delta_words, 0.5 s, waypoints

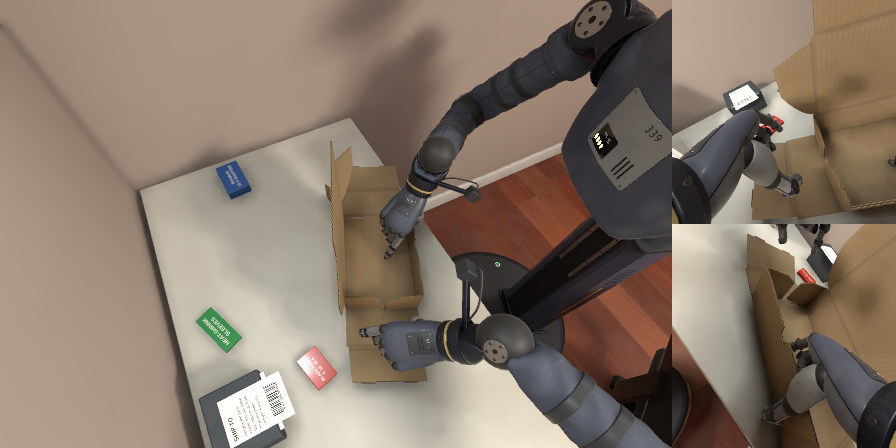R 153 759 422, 5 100 7, -64 9 -76, 68, tips 16 -8 123, 15 106 124, 6 44 74, -10 40 66, -21 39 60. L 95 676 188, -13 92 37, 98 6 20, 50, tips 15 -4 122, 14 -96 125, 6 -43 74, -10 -40 66, -21 -39 60. Base. Camera 776, 0 85 52, 100 0 0

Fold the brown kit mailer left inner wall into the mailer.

R right 3 down 14 away 3 tipaway 3 tipright 3 close 15t500500500i503486504m500500499r500500499l501500500 L right 14 down 20 near 50 ccw 8 tipright 18 open 21t499517502i501490499m500500500r500500500l500500500 B500500500
